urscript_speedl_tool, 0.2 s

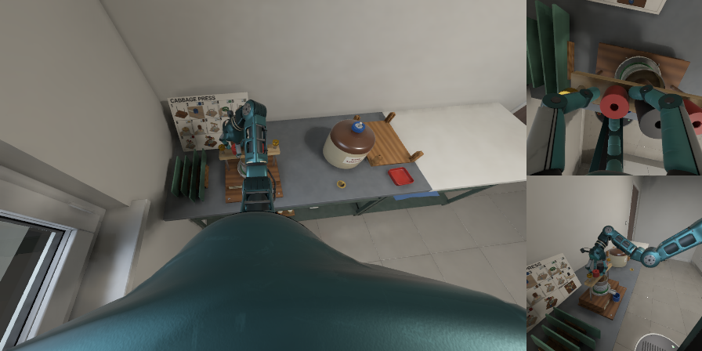R -122 623 496, -11 99 4, 97 11 -22, 51, tips 0 -33 152, 30 17 153, -30 17 152. Base. Camera 858, 0 87 50, 100 0 0

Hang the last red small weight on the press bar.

speedl(in_tool([-0.001, -0.006, -0.081, 0.00, 0.00, 0.00]), a=5)
rq_move(164)
set_thumb([0.000, -0.007, 0.003])
set_index([0.005, 0.002, 0.000])
set_middle([0.000, 0.000, 0.000])
set_base([0.000, 0.000, 0.00])
